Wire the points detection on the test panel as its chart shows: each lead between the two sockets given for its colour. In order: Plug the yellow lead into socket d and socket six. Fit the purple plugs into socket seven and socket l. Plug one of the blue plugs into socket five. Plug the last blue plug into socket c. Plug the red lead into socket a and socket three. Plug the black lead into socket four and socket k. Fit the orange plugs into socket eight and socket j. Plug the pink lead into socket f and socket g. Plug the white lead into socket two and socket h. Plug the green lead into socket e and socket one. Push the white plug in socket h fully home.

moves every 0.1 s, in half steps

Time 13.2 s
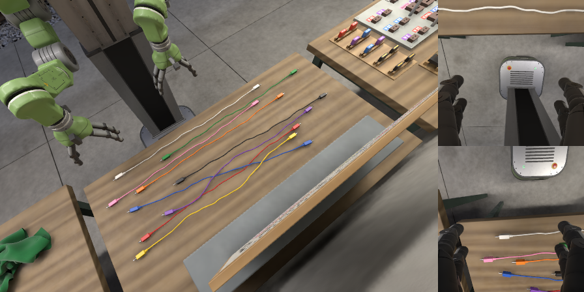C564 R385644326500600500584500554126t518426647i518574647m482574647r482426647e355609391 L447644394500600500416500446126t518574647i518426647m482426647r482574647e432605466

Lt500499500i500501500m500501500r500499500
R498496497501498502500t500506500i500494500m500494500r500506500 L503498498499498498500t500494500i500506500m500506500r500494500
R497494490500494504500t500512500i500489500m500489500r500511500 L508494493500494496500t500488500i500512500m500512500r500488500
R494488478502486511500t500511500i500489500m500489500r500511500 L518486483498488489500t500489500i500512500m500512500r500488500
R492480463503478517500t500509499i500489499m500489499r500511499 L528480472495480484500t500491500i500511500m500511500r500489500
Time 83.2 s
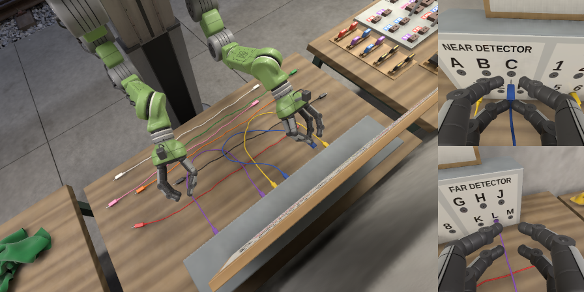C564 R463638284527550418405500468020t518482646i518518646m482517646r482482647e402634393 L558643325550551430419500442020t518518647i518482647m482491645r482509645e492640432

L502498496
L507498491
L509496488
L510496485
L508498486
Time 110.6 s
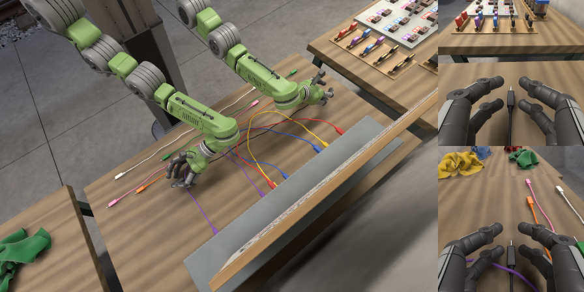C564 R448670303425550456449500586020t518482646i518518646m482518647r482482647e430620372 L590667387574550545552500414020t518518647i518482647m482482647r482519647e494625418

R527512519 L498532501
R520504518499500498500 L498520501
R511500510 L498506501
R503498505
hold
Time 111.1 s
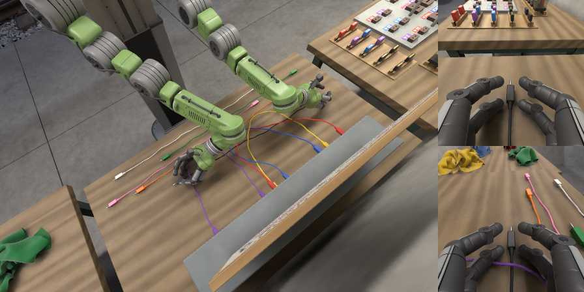C564 R452671306426550456449500586020t518482646i518518646m482518647r482482647e435618372 L590671387574550544551500414020t518518647i518482647m482482647r482519647e494626418

hold
hold
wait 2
L495496503
hold
L496496500
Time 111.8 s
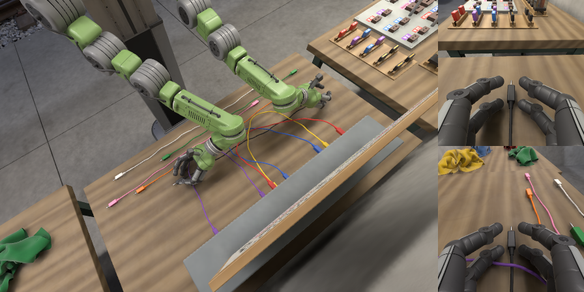C564 R452671306426550456449500586020t518482646i518518646m482518647r482482647e435618372 L589671387575550544551500414020t518518647i518482647m482482647r482519647e494626419

hold
hold
Lm500505500r500494500
hold
hold
hold
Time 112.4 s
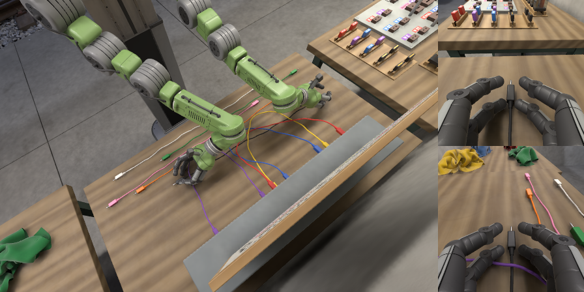C564 R452671306426550456449500586020t518482646i518518646m482518647r482482647e435618372 L589671387574550544551500414020t518518647i518482647m482487647r482513647e494626418

hold
hold
hold
hold
hold
Lm500516493r500484492
Lm500518492r500482492
Lm500518491r500482491
Lm500517491r500483491
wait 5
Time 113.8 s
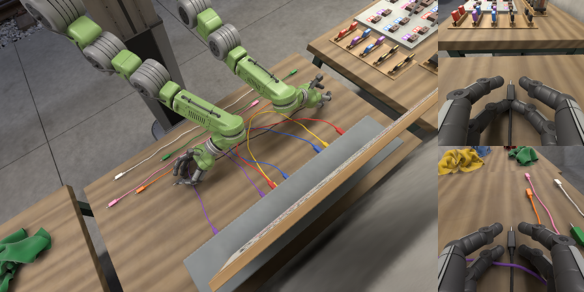C564 R452671306426550456449500586020t518482646i518518646m482518647r482482647e435618372 L589671387574550544551500414019t518518647i518482647m482491645r482508645e494626418

Rm500483494r500517494
Rm500482492r500518492
Rm500482492r500518492
Rm500483491r500517491
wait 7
R495498503
hold
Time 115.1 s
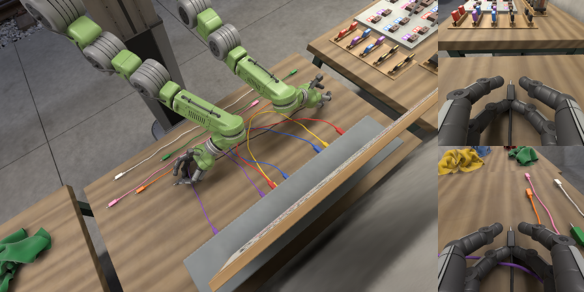C564 R452671306426550456449500586020t518482646i518518646m482509644r482491644e435618372 L589671387574550544551500414019t518518647i518482647m482491645r482508645e494626418

hold
hold
R495484503 L498484504
R493466504 L494466506
R488442512 L485440518
R480426521 L471426533
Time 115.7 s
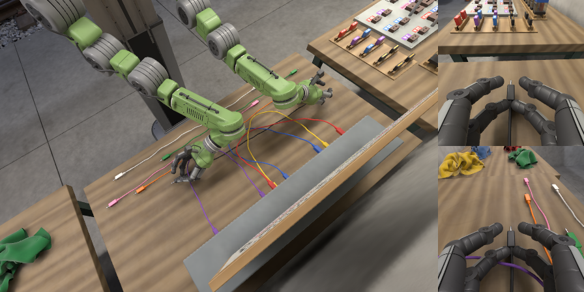C564 R451665306426550456449500586020t518482646i518518646m482509644r482491644e432617373 L589665388574550544551500414019t518518647i518482647m482491645r482508645e492626421

R467426535500498500500 L456426556500502500500
R459438545499496503500e452498537 L444440570e474514534
R453456551499496503500 L434456581502502499500
R454468548499494503500 L430466578501506497500
R456474528501484502500 L431472559502514499500
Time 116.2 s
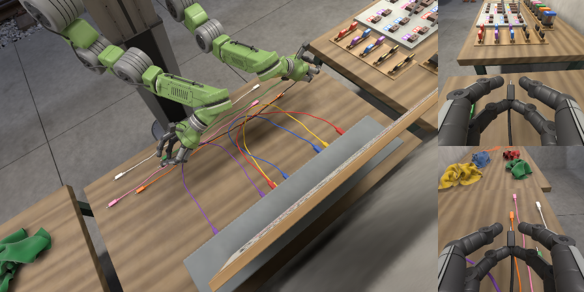C564 R442651317428550452445500583020t518482646i518518646m482509644r482491644e419615384 L575651405576550541548499412019t518518647i518482647m482491645r482508645e478632438

R464470502502472503500 L436466526502518499500
R479470475500466504500 L451470487502522499500
R495474456499464503500 L466474455502526499500
R510480446499462503500 L481478432502528499500
R519482445499462503500 L485482423500526500500
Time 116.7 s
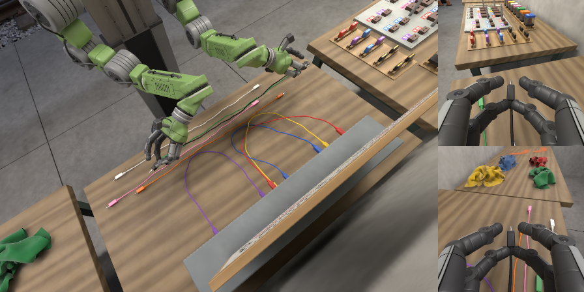C564 R439644310444550434423499564020t518482646i518518646m482509644r482491644e408622389 L564644400583550524528500404019t518518647i518482647m482491645r482508645e470634445

R522484450499462503500 L484484421500526500500
R524484454500462500500 L480484423500528500500
R524488458500460500500 L474486425500528500500
R526490461498460501500 L471488427500528500500
R529492467499460503500 L468490426500528500500
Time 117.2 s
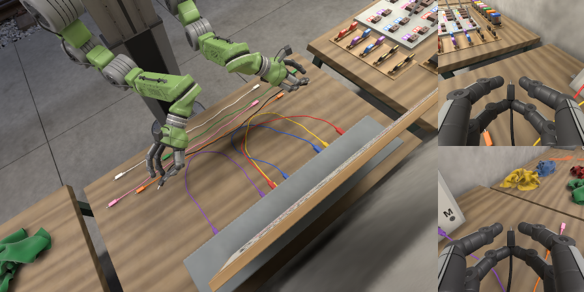C564 R446641298468549419406497535020t518482646i518518646m482509644r482491644e403626390 L559641379587550505505500400019t518518647i518482647m482491645r482508645e469633441

R533494469501460502500 L468492426498528501500
R535496473500460500500 L464494426498528501500
R535496477500460500500 L462494427500528500500
R538498482500460500500 L457496428499530498500
R539498484501462502500 L456498429497530499500
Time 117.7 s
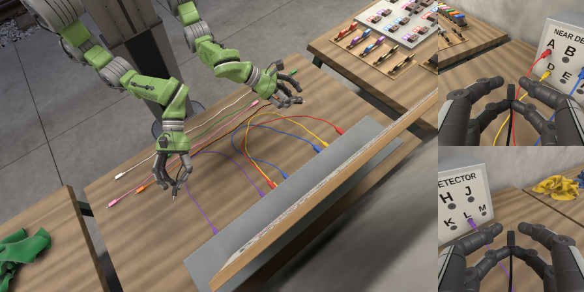C564 R457639291497549413400496501020t518482646i518518646m482509644r482491644e399628390 L550639359585550484481500402019t518518647i518482647m482491645r482508645e468632437

R540500486499462503500 L454498430498528501500
R543500486500460500500 L453498428500528500500
R546502487500460500500 L452500426500528500500
R547500486500460500500 L449498425500528500500
R551502484501460502500 L449498425500528500500
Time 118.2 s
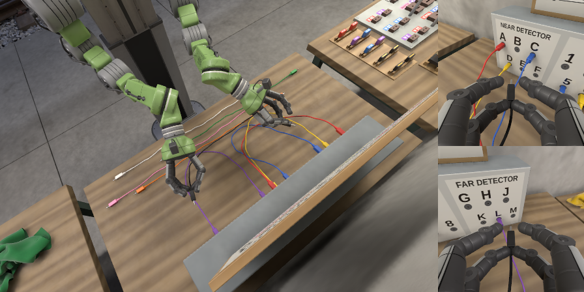C564 R469639287525549417405494468020t518482646i518518646m482509644r482491644e397628388 L538639339579550463458500409019t518518647i518482647m482491645r482508645e466631432

R553504480501462502500 L450502427500528500500
R562510471501464502500 L454506434498526501500
R564522460500470500500 L460510444498522501500
R551546461500480500500 L474510464498514501500
R531568470500490500500 L488506484500508500500
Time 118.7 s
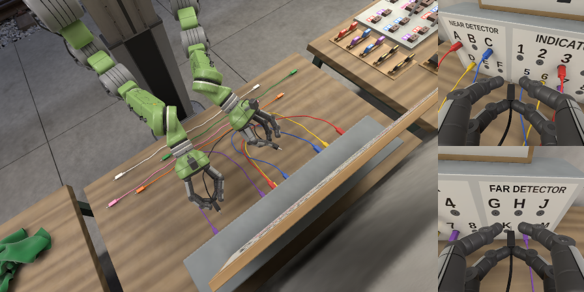C564 R484644278546550426417493444020t518482646i518518646m482509644r482491644e403627379 L527641323570550449441500419019t518518647i518482647m482491645r482508645e465631427

R518576483
R508570490
R502554496
R502534499 L499498503
R502516499
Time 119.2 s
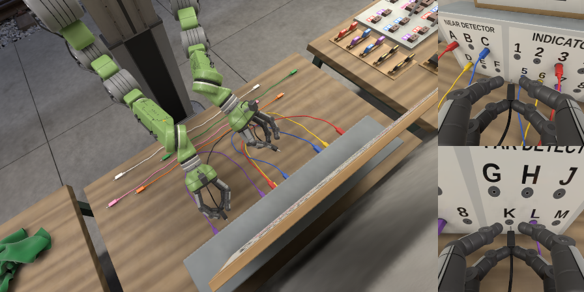C564 R487659275547550427418493443020t518482646i518518646m482509644r482491644e404630377 L527642322569550448440500420019t518518647i518482647m482491645r482508645e465631427

hold
hold
hold
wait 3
R501498502 L501500502
hold
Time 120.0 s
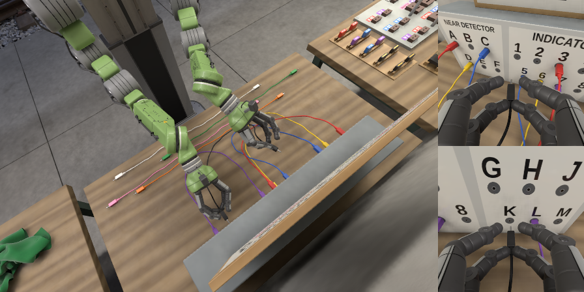C564 R488660275547550427418493443020t518482646i518518646m482509644r482491644e405630377 L527642322569550448440500420019t518518647i518482647m482491645r482508645e466631427

hold
R499498503
hold
R501498502e504506495 Le502510496
R505498497e508504490 L499498503
R508498490501498502500e512498486 L499498503
R512494486
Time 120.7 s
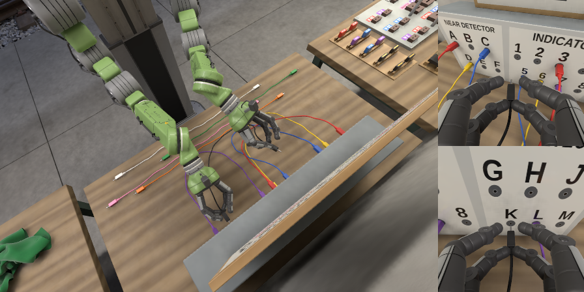C564 R489660274547551428419493442020t518482646i518518646m482509644r482491644e406631376 L527642322569550448440500420019t518518647i518482647m482491645r482508645e466632427

R511500487503500501500
R509498488
R507498491
hold
hold
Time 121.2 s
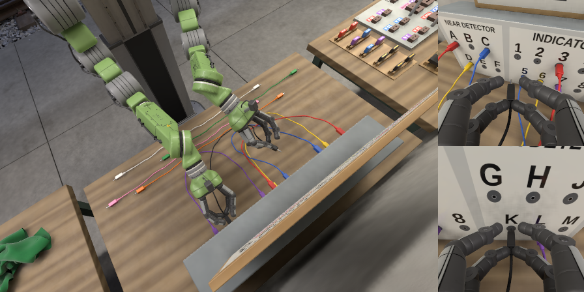C564 R491660271547551428419493442020t518482646i518518646m482509644r482491644e408629373 L527642322569550448440500420019t518518647i518482647m482491645r482508645e466632427

hold
R505500492
R510500485
R513498483
R513498483
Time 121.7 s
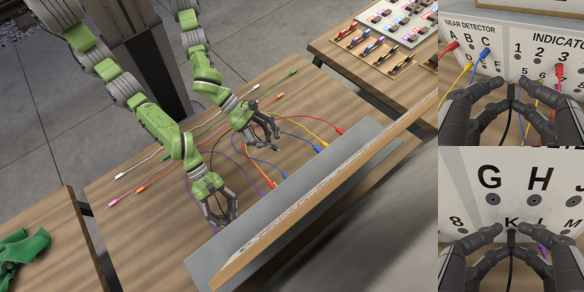C564 R492661269546552428419493442020t518482646i518518646m482509643r482491643e410628371 L527642323569550448440500420019t518518647i518482647m482491645r482508645e466632427

R512500481
R513498483
hold
hold
R505496492
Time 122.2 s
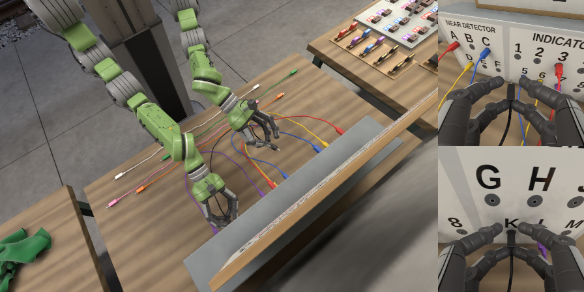C564 R492661269546553429418493442020t518482646i518518646m482509643r482491643e411627369 L526641323569550448440500420019t518518647i518482647m482491645r482508645e466632427

R498496501
R498496504
hold
hold
hold
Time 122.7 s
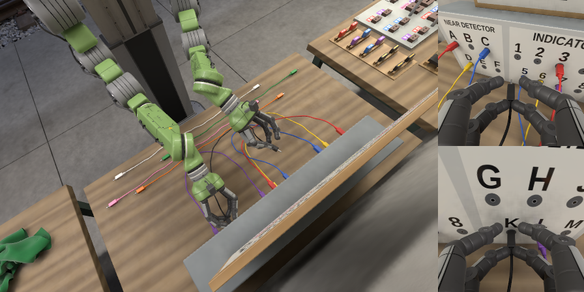C564 R492661269547552428419493442020t518482646i518518646m482509643r482491643e410628371 L527642322569550448440500420019t518518647i518482647m482491645r482508645e466632427

hold
Rm500488494r500512494
R499496503m500496499r500504499
R493494511t500501500m500501500r500501500
R483492522m500500499r500501500 L498498501
R465486539m500500499r500500499 L493496500498502501500
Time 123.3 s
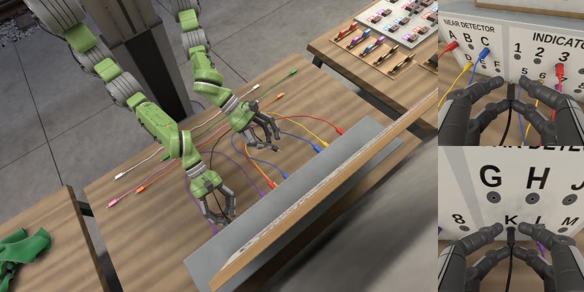C564 R490660272547551428419493442019t518483646i518518646m482509643r482492643e408629373 L527642322569550448440500420019t518518647i518482647m482491645r482508645e466632427

R449478551500504500500m500505502r500494501 L486496496498504501500
R435464547499508498500m500507503r500492502 L477494488500508500500
R428454535501512497500m500507503r500492503 L466492478500512500500
R425446511502516496500t500499500m500505502 L455490466500516500500
R426444492502520496500 L447492457500520500500
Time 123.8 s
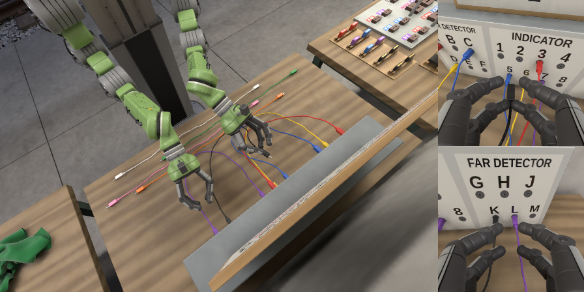C564 R473649280541550424414496450019t518482646i518518646m482516646r482483646e397632384 L519640316564550441432500427019t518518647i518482647m482491645r482508645e464632426

R424452477501522495500m500502501r500498501 L441494444500522500500
R423466468501524495500 L441496435500524500500
R429482463501524495500 L448500428500524500500
R442494465502522496500 L463506425500522500500
R465500476 L491510433498514501500
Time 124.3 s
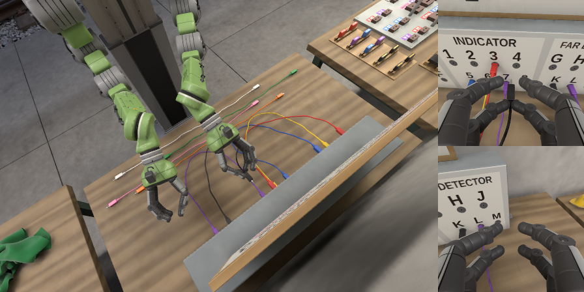C564 R456643271529550419406500467020t518482646i518518646m482518647r482482647e394631383 L506641297551550431419501441019t518518647i518482647m482491645r482508645e463628417

R488498491500506500500 L517512450
R499498503 L524508470
L519504484
L509500495500502500500
R499496503
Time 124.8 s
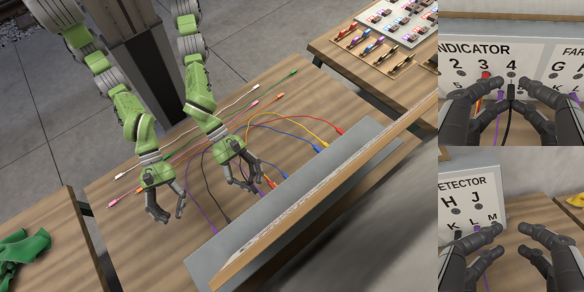C564 R455643271527550418405500468020t518482646i518518646m482518647r482482647e394631383 L510643291550550430418500442019t518518647i518482647m482491645r482508645e466625410

hold
hold
hold
hold
L503498498501498502500
L508496493504498502500
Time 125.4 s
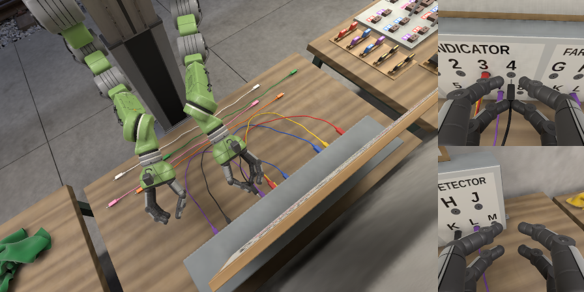C564 R455643271527550418405500468020t518482646i518518646m482518647r482482647e394631383 L510643290550551430419500442019t518518647i518482647m482491645r482508645e466624410

L511496487505498504500
L512496486505496504500
L512498488
L508496490
hold
